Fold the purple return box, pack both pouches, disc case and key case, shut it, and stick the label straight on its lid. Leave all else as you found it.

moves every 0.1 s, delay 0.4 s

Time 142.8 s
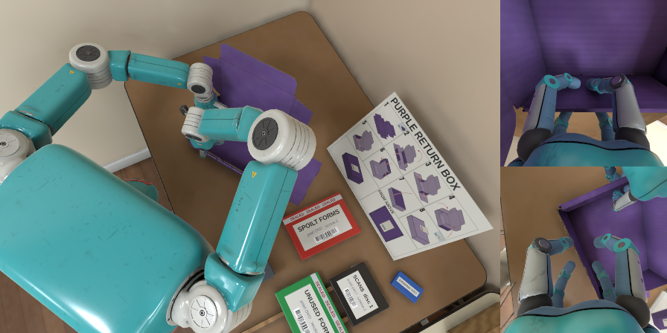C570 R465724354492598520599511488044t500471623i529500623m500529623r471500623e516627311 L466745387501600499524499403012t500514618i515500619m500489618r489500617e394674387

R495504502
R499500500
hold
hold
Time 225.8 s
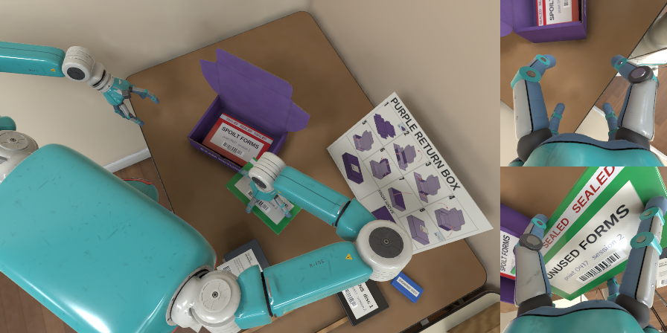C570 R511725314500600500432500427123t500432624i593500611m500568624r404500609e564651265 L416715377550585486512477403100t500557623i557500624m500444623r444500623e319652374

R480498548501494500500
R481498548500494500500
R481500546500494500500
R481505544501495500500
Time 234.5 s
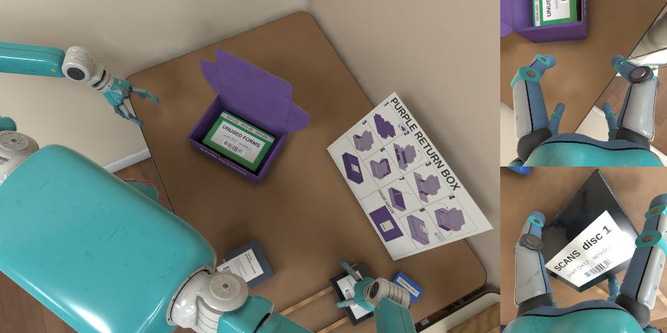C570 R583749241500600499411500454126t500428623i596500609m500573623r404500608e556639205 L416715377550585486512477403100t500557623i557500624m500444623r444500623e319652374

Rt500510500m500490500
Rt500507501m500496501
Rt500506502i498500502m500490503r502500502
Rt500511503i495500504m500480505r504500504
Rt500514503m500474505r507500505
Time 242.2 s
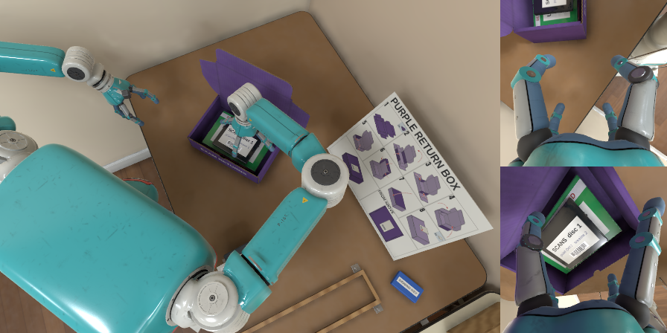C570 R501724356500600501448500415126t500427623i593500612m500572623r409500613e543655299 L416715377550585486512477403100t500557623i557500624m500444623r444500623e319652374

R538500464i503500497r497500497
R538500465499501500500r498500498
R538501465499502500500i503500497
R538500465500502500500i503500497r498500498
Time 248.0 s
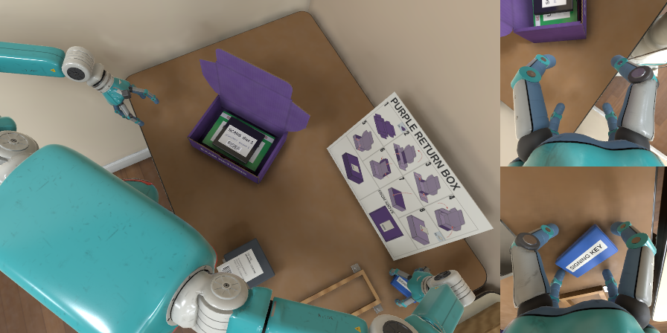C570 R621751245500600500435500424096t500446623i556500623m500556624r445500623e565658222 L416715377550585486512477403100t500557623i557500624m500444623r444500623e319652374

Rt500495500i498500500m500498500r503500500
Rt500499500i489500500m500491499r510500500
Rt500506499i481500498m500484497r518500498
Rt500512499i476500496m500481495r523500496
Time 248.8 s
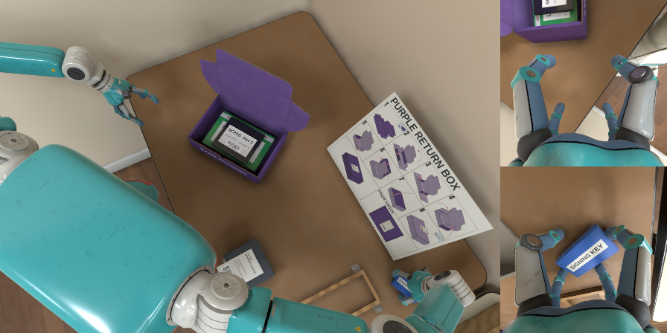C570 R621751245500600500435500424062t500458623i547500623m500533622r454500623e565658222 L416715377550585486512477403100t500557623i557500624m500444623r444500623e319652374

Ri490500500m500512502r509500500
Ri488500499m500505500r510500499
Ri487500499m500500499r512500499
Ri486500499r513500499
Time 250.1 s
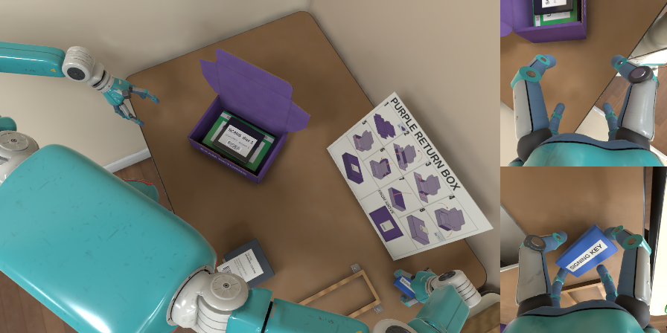C570 R621744245500600500435500424067t500460623i546500624m500540623r453500623e565655220 L416715377550585486512477403100t500557623i557500624m500444623r444500623e319652374

R463488533500498500500i475500495r525500496
R461495535i474500495r526500495
R461499535500499501500r527500495
R461499535500498500500i472500494r528500494
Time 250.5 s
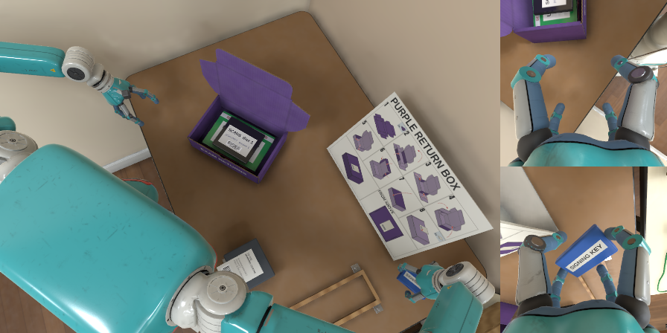C570 R615727251500600500435500424067t500460623i546500624m500540623r453500623e562643215 L416715377550585486512477403100t500557623i557500624m500444623r444500623e319652374

R460498536500498500500r529500494
R460498535i470500493r530500493
R461499535500499500500r531500493
R460499535500498500500i469500492r532500492
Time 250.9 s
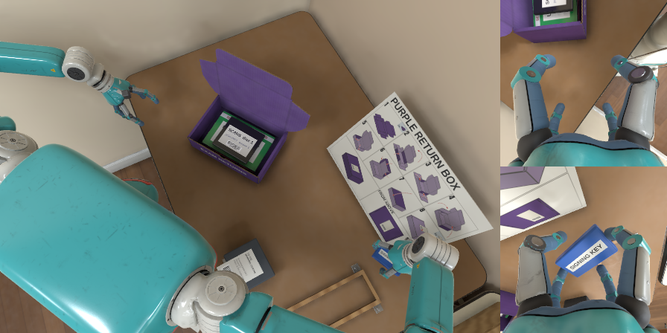C570 R598725267500600500437500423067t500460623i546500623m500540623r454500623e561640213 L416715377550585486512477403100t500557623i557500624m500444623r444500623e319652374

R460499535i468500492r533500492e507504523
R461499535501498501500i467500491r534500491
R461498535i466500491
R461498534500499500500i465500490r536500490
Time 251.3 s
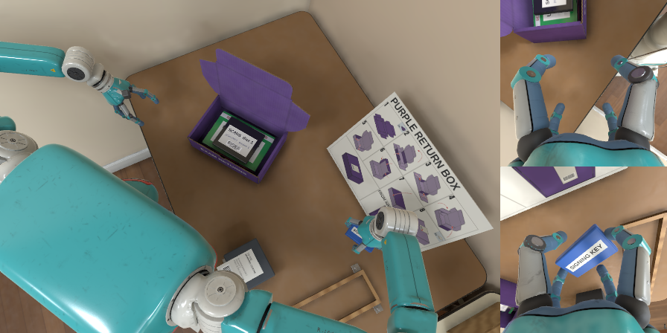C570 R580725282500600499438500421067t500460623i546500623m500540623r454500623e563641218 L416715377550585486512477403100t500557623i557500624m500444623r444500623e319652374

R461498535500498500500i464500489r536500489
R460499535500498500500i463500489r537500489
R461499535500499500500i463500488r538500488e500507543
R461499535500498500500i462500488r539500488
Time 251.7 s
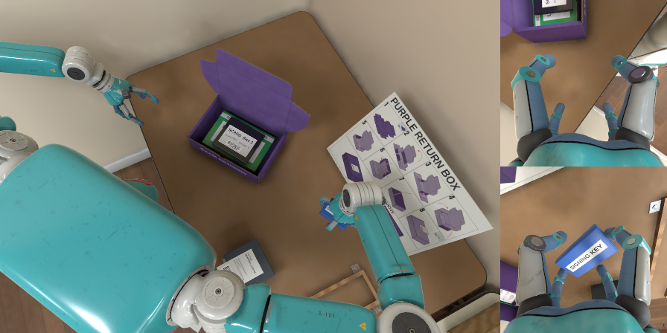C570 R563725298500600500440500420067t500460623i546500623m500540623r454500623e566644230 L416715377550585486512477403100t500557623i557500624m500444623r444500623e319652374

R461498535i461500487r540500487
R460498535500499500500
R460499534500498500500i460500487r541500487
R460499535i459500487r542500486
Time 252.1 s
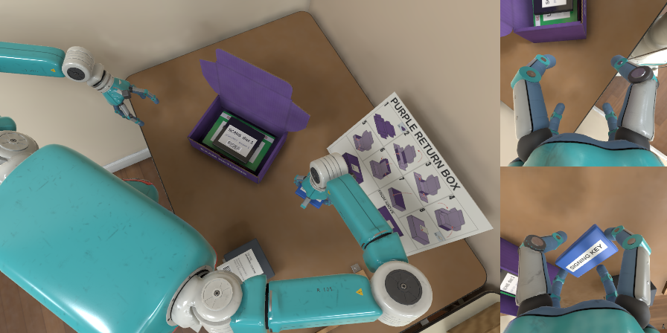C570 R546725314500600500442500418067t500460623i546500623m500540623r454500623e567648247 L416715377550585486512477403100t500557623i557500624m500444623r444500623e319652374

R461498535501499500500i459500486
R461498534501498500500
R460498534
R461498535500498500500e470502543
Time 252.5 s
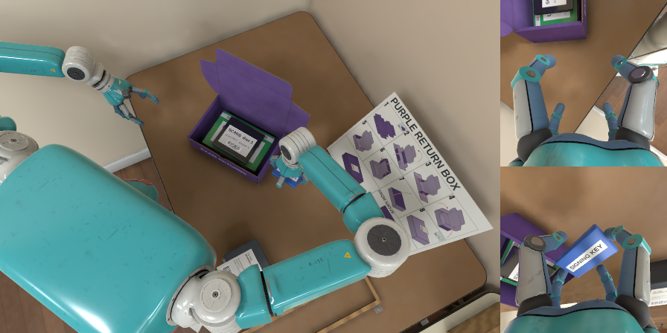C570 R528726330500600499445499417067t500460623i546500623m500540623r454500623e563652267 L416715377550585486512477403100t500557623i557500624m500444623r444500623e319652374

R460499536
R460500535501498500500
R465507530
R473514524
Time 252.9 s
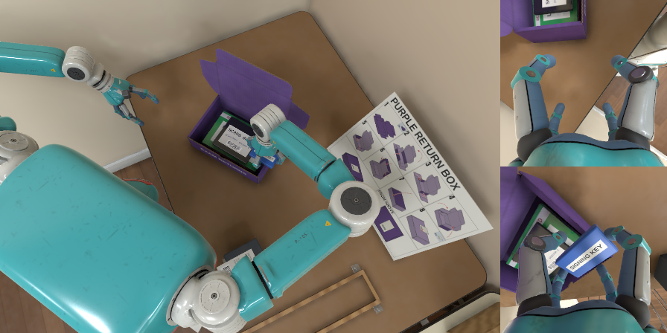C570 R511725345500600499446499416067t500460623i546500623m500540623r454500623e554655286 L416715377550585486512477403100t500557623i557500624m500444623r444500623e319652374

R485523514
R495528505
R500523500
R501516499
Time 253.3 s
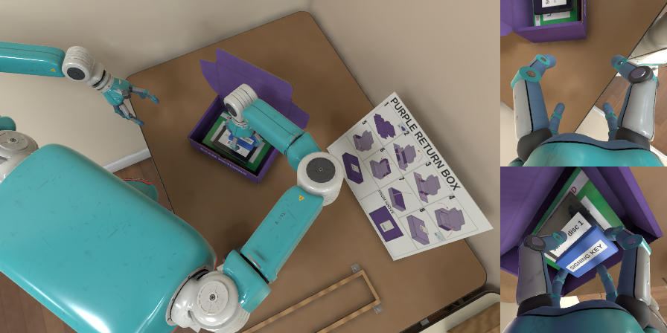C570 R495728360500600499448499414067t500460623i546500623m500540623r454500623e539657302 L416715377550585486512477403100t500557623i557500624m500444623r444500623e319652374

R500510500
R499506500
R500502499
hold
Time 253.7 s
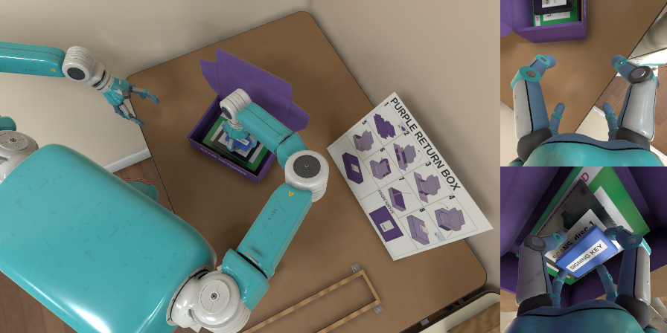C570 R493739363500600500448500414067t500460623i546500623m500540623r454500623e533664306 L416715377550585486512477403100t500557623i557500624m500444623r444500623e319652374

hold
hold
hold
hold
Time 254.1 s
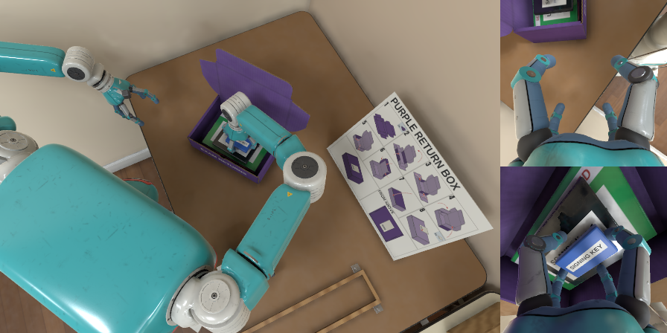C570 R493742363500600500448500414067t500460623i546500623m500540623r454500623e532667306 L416715377550585486512477403100t500557623i557500624m500444623r444500623e319652374

R499498499
hold
hold
Rt500494500i463500489m500506500r537500489
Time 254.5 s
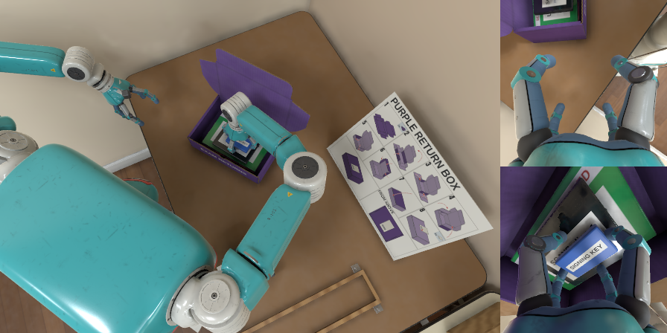C570 R493742362500600500448500414067t500460623i546500623m500540623r454500623e533666306 L416715377550585486512477403100t500557623i557500624m500444623r444500623e319652374

Rt500486500i470500494m500514500r530500494
Ri472500494r529500494
Ri473500495r527500495
Ri474500495r526500495
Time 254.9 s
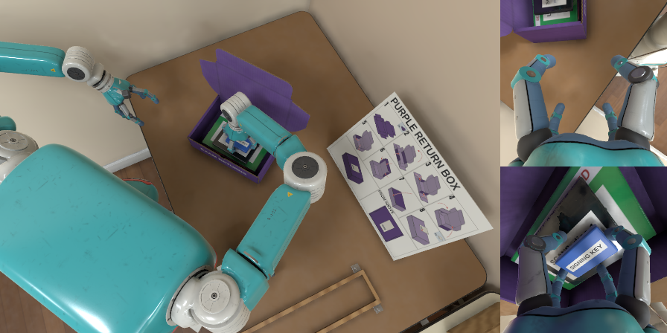C570 R493741362500600500448500414067t500460623i546500623m500540623r454500623e533666306 L416715377550585486512477403100t500557623i557500624m500444623r444500623e319652374

Ri476500496r524500496
Ri477500496r523500496
Ri479500497r522500497
Ri480500497r520500497
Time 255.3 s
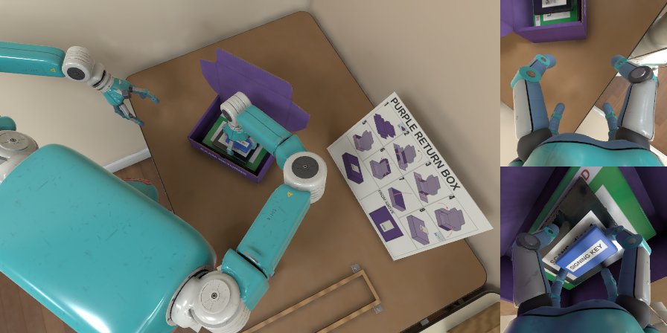C570 R493741362500600500448500414093t500447624i546500623m500553623r454500623e533666306 L416715377550585486512477403100t500557623i557500624m500444623r444500623e319652374

Ri482500498r519500498
Ri483500498r517500498
Ri485500498r516500498
Ri486500499r515500499
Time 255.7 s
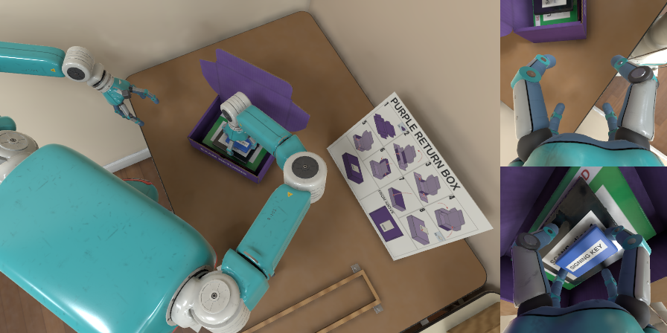C570 R493741362500600500448500414094t500446623i546500623m500554623r454500624e533666306 L416715377550585486512477403100t500557623i557500624m500444623r444500623e319652374

Ri487500499r513500499
Ri489500499r512500499
Ri490500499r510500499
Ri492500499r509500499
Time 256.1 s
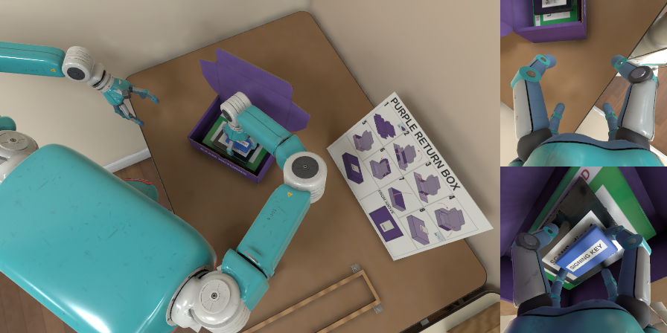C570 R493741362500600500448500414094t500446623i547500624m500554623r453500624e533666306 L416715377550585486512477403100t500557623i557500624m500444623r444500623e319652374

Ri493500500r507500500
Ri494500500r506500500
Ri495500500r505500500
Ri496500500r503500500
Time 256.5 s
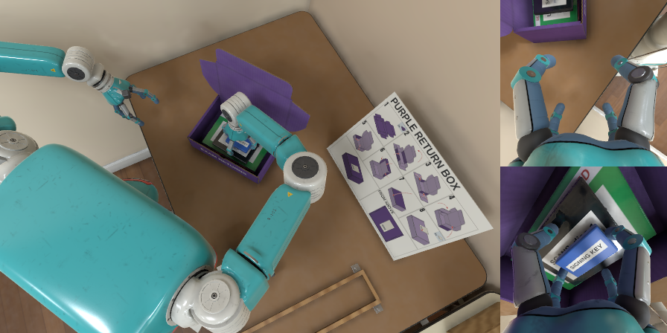C570 R493741362500600500448500414094t500446623i547500624m500554623r453500624e533666306 L416715377550585486512477403100t500557623i557500624m500444623r444500623e319652374

Ri498500500r502500500
Ri499500500r501500500
Ri500500499r500500499
Ri501500500r499500500
Ri502500500r498500500
Ri503500500r497500500
Ri504500500r496500500
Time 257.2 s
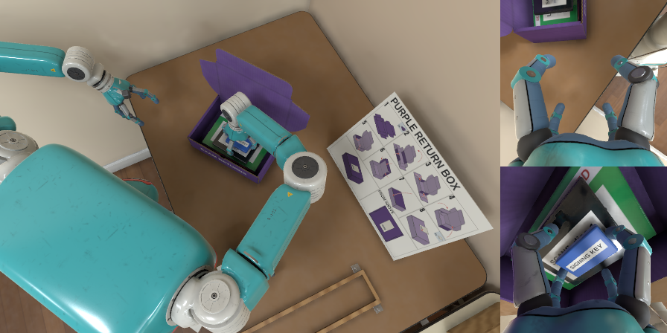C570 R493741362500600500448500414094t500446623i548500624m500554623r452500624e533666306 L416715377550585486512477403100t500557623i557500624m500444623r444500623e319652374

Ri504500500r496500500
hold
hold
hold
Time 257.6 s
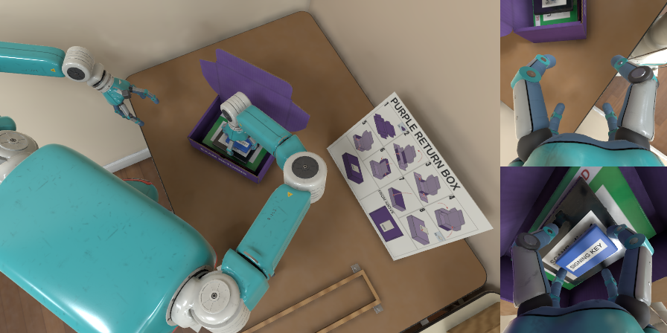C570 R493741362500600500448500414094t500446623i551500623m500554623r449500623e533666306 L416715377550585486512477403100t500557623i557500624m500444623r444500623e319652374

R500489499
R500477499500499500500
R501463498501497499500
R502454495501495499500
R504462491502490499500
R507475487504485498500
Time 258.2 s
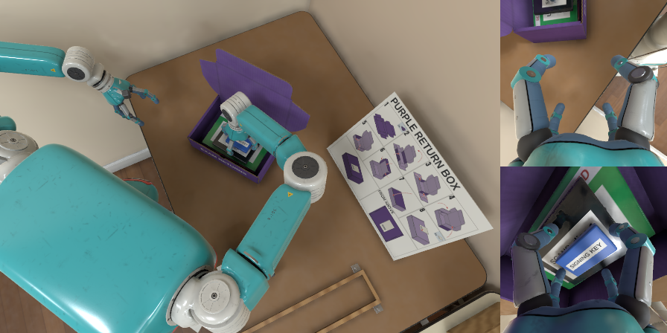C570 R493740362500600500448500414094t500446623i554500623m500554623r447500624e533665306 L416715377550585486512477403100t500557623i557500624m500444623r444500623e319652374

R509486484505482497500
R509493484505482497500
R508496485504482498500
R508497485504482498500
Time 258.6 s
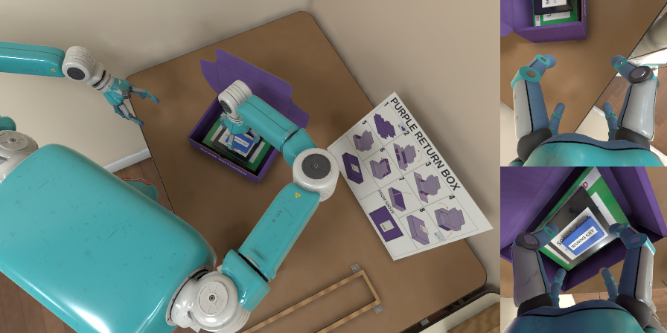C570 R494724361501600502456503410094t500446623i554500623m500554623r447500624e537656304 L416715377550585486512477403100t500557623i557500624m500444623r444500623e319652374

R508497485504482498500
R508497485505482498500
R509497485505482497500
R509497484505482497500
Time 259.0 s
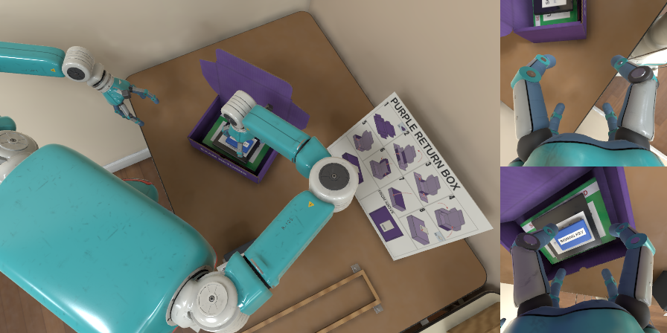C570 R498720354503599511483511402094t500446623i554500623m500554623r447500624e545652297 L416715377550585486512477403100t500557623i557500624m500444623r444500623e319652374

R508497484504482498500
R508497485504482498500
R509497485505482497500
R509497485505482497500
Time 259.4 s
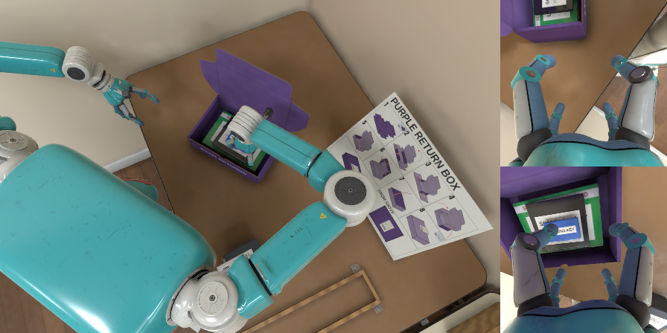C570 R501719349503598518507518402094t500446623i554500623m500554623r447500624e551650289 L416715377550585486512477403100t500557623i557500624m500444623r444500623e319652374

R508497485505482498500e511495477
R508497485505483498500e511493475
R509497485504483498500
R509496485504482498500
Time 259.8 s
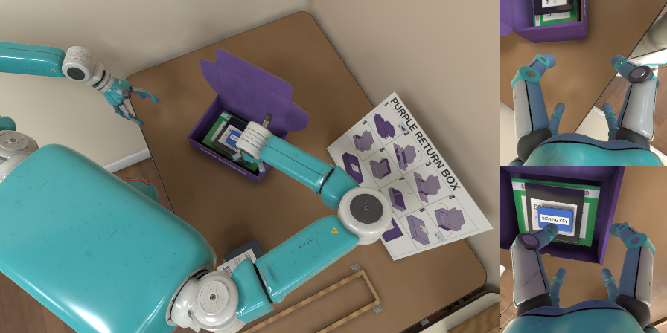C570 R506718341500596526538524411094t500446623i554500623m500554623r447500624e557649280 L416715377550585486512477403100t500557623i557500624m500444623r444500623e319652374

R509496485505482497500
R509498484505482497500
R509497485504482498500
R509497485504482498500
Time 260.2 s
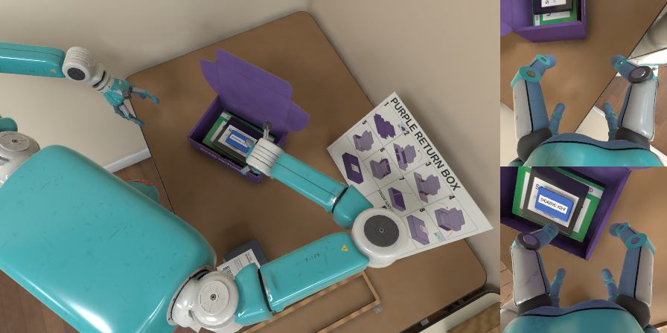C570 R509717335495594533561529426094t500446623i554500623m500554623r447500624e562647269 L416715377550585486512477403100t500557623i557500624m500444623r444500623e319653374

R509497485505482498500e502493475
R508497485505482498500
R508497485505482497500
R509498485505482497500
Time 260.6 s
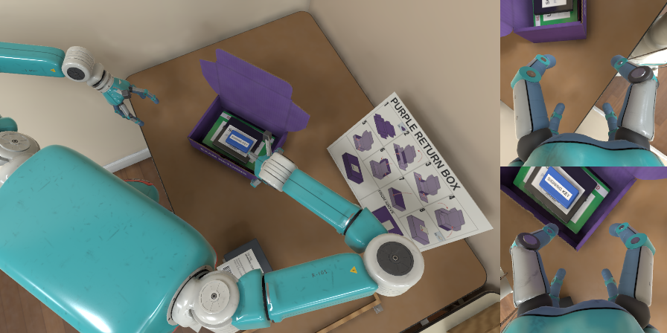C570 R513716329489592538580531448094t500446623i554500623m500554623r447500624e565645257 L416715377550585486512477403100t500557623i557500624m500444623r444500623e319652374

R509497485505482498500
R509497485504482498500
R509497485504482497500
R509497486505481497500
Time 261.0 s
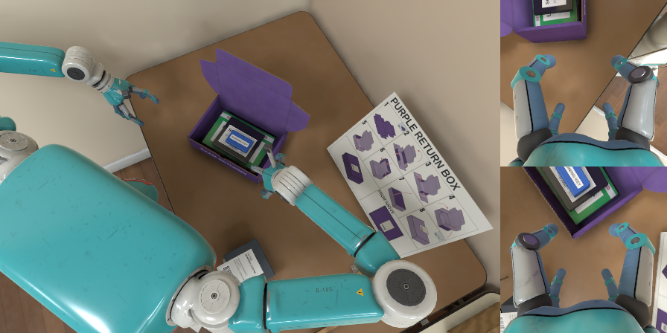C570 R517715322482589541592530474094t500446623i554500623m500554623r447500624e566643245 L416715377550585486512477403100t500557623i557500624m500444623r444500623e319652374

R508497486505481498500
R508497486505483498500
R506497489504487498500
R504497493502490499500
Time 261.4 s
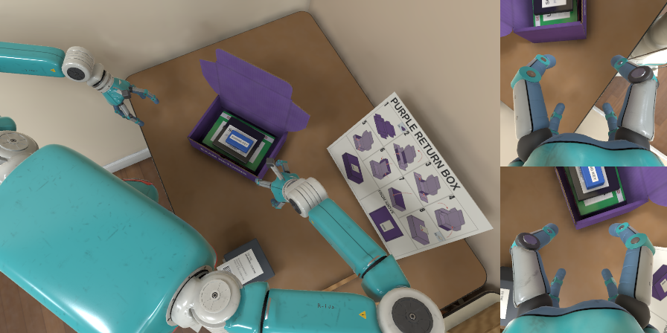C570 R521714317475588541596528499094t500446623i554500623m500554623r447500624e566640234 L416715377550585486512477403100t500557623i557500624m500444623r444500623e319652374

R502498497
R501499499
hold
hold
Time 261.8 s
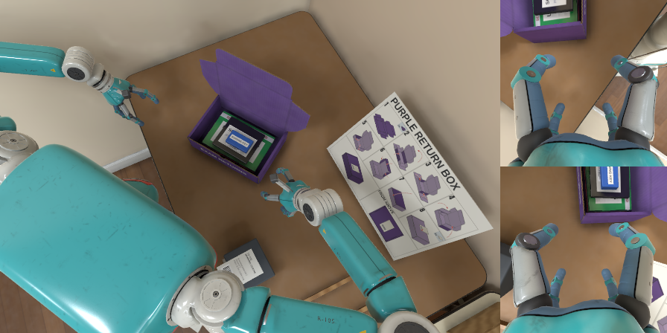C570 R524713310467585540593524528094t500446623i554500623m500554623r447500624e564639226 L416715377550585486512477403100t500557623i557500624m500444623r444500623e319652374

hold
hold
hold
R499500499
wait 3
R499492504500500499500t500510500i492500500m500492500r507500500 L506497506499499498500t500491500i493500500m500509501r508500500
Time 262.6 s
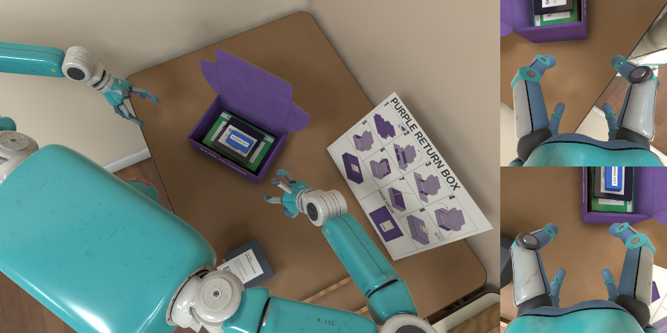C570 R525713310465585539592523532094t500446623i554500623m500554623r447500624e564639226 L416715377550585486512477403100t500557623i557500624m500444623r444500623e319652374

R499484510501500498500t500513500i489500500m500488500r511500500 L513495513497497496500t500487500i489500500m500513501r512500500
R498474519501500498500i489500500m500488500r511500500 L522493524494494493500i489500500m500512500r512500500
R496466526501500497500i488500500m500488500r511500500e501489520 L530491532492493490500i489500500m500511500r512500500
R495462529501500497500t500503500i488500500m500488500r512500500e500487525 L534490535491492489500t500497500i489500500m500512500r512500500
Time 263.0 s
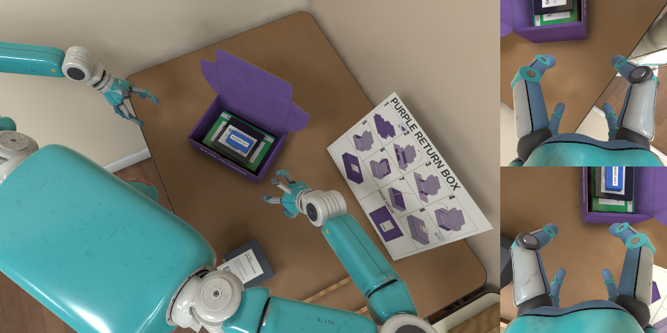C570 R525713310465585539592523532094t500447624i554500623m500554623r447500624e564639226 L417715377551585486512477403099t500556623i557500624m500444623r444500623e319652374

R495461529501500497500t500511500i488500500m500488500r512500500 L534491536491492489500t500497500i488500500m500512500r512500500
R496460529501500497500t500512500i487500500m500488500r513500500 L535490536491491489500t500492500i488500500m500512500r512500500
R495460529501500497500t500513500i487500500m500488500r513500500 L535490536491491489500t500488500i487500500m500513500r513500500
R494462530501500497500t500507500i494500500m500495500r506500500 L534490535492492489500t500488500i487500500m500506500r506500500
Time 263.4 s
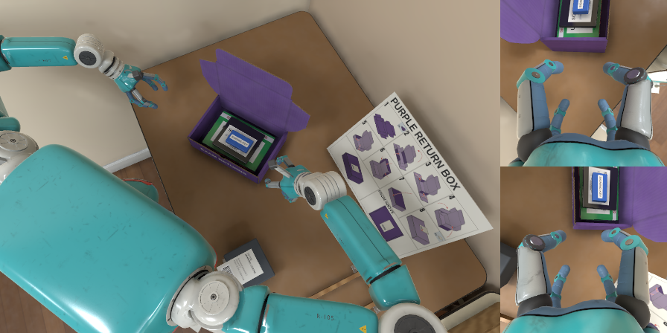C570 R524701319469586540593519532067t500459624i540500624m500539623r460500624e564636231 L428712388562577483517466408072t500544623i544500624m500458623r458500623e325658378

R494464533500500497500t500506499i495500499m500495499r506500499 L532490533492492489500t500487500i494500500m500506500r506500500e528516509
R493467536500500497500i495500499m500496499r505500499 L525492525494493492500t500494500i495500500
R492472538501500498500t500507497i489500496m500490496r511500496 L516495516496496495500t500494500
R491476541t500502499i497500499m500498499r503500499e487490540 L507497508498498497500t500495498i491500497m500509497r508500497
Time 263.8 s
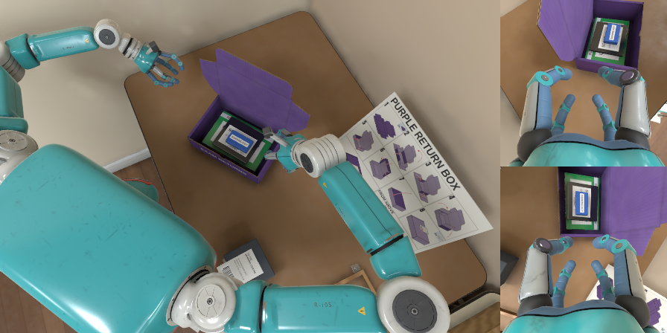C570 R522686331472587541593515532043t500471624i527500624m500527623r473500624e564631242 L442708403574565482522451415052t500536624i532500624m500471624r471500624e336668384

R490481543t500506498i492500497m500492497r508500497 Lt500498500i499500500m500501500r501500500
R489484544t500499501i501500501m500501501r499500501 Li501500500m500499500
R489486542t500503499i495500498m500494498r505500498
R492490531t500497502i506500502m500505503r494500502 L500499499
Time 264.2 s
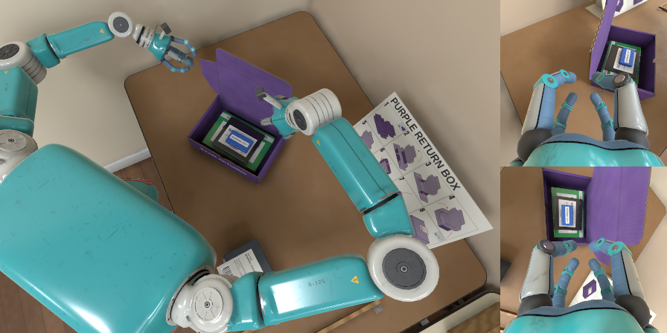C570 R519671349475588541594511533026t500479622i518500622m500519621r482500622e561627258 L454705415583553483523440423034t500524623i523500624m500477624r477500623e346673388

R495493520i506500502r494500502
R498495509501500499500
hold
hold
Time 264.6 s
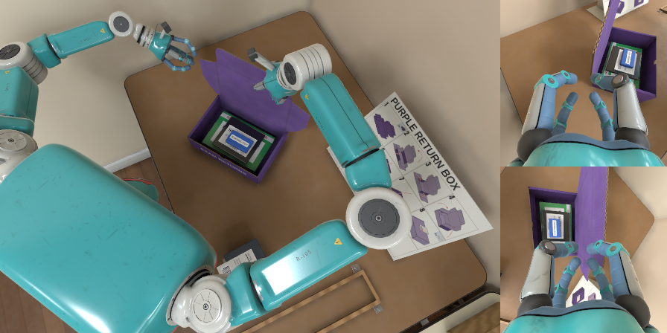C570 R515665368475588541594512533021t500481621i515500621m500516620r485500621e553624277 L454705415583553483523440423032t500523623i522500623m500478623r478500623e347674388

Rm500501500
hold
R500500501498501497500
R501501504496502494500
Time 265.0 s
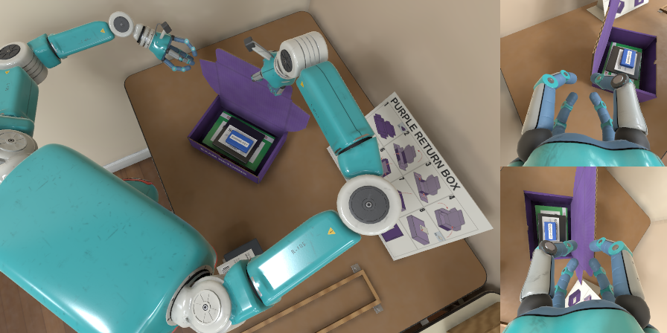C570 R514664372476588541594511533029t500478623i521500623m500521623r479500623e550624282 L454705415583553483523440423032t500523623i523500623m500477623r478500623e347674388

R502502507494503490500
R504503510493504486500
R505504511492505485500
R505505511491506484500
R505509510491505485500
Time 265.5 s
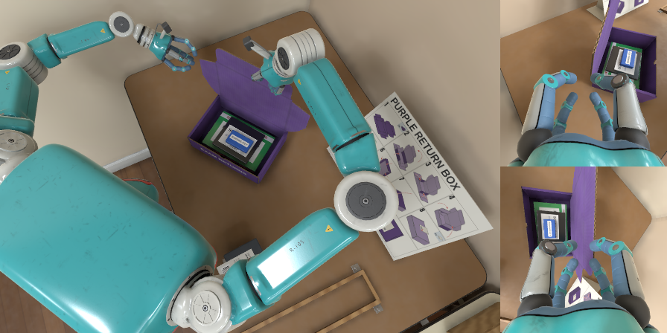C570 R515665373480590539595508531030t500478623i521500623m500522623r479500623e548623284 L454705415583553483523440423032t500523623i523500623m500477623r478500623e347674388

R504514509492504487500
R502521505496502492500
R500527500499501496500
R499530498
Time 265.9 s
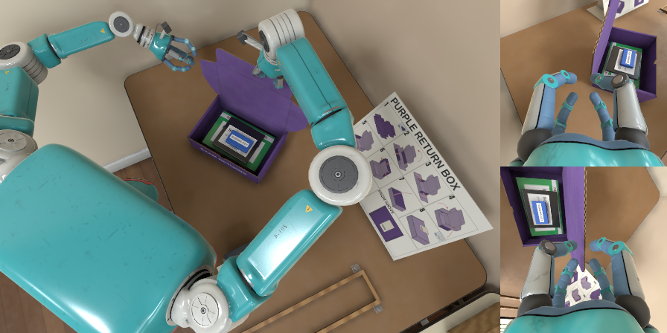C570 R517667377499595530596493525030t500478623i521500623m500522623r479500623e538620294 L454705415583553483523440423032t500523623i523500623m500477623r478500623e347674388

R499528499501500500500e504509501
R500518500507500496500
R501505502513500492500
R502499503516500491500
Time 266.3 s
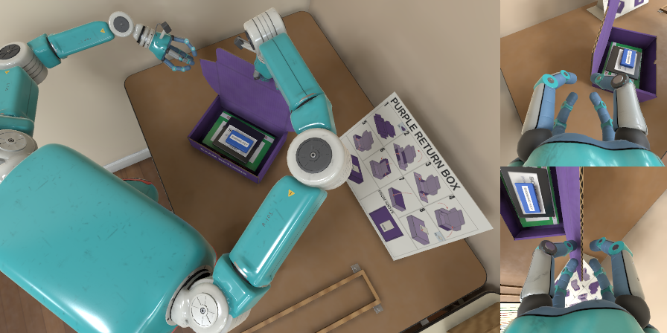C570 R519677380516597520595479522030t500478623i521500623m500522623r479500623e532623300 L454705415583553483523440423032t500523623i523500623m500477623r478500623e347674388

R503499503517500491500
R502500502516500490500
R501501501516500490500
R501501500517500490500
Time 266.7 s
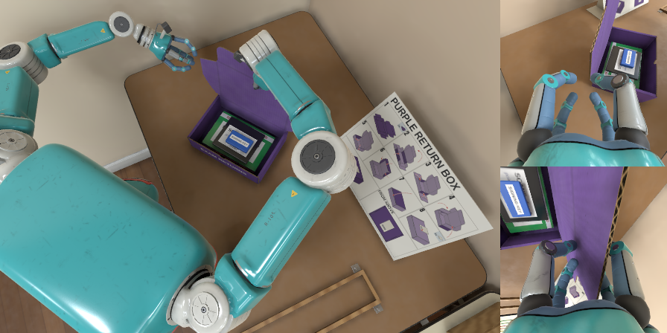C570 R519686381522593529594471520030t500478623i521500623m500522623r479500623e534624299 L454705415583553483523440423032t500523623i523500623m500477623r478500623e347674388

R500501500517500490500
R500502500517500490500t500501500
R500502499517500490500r502500499
R500503498517500490500m500499499
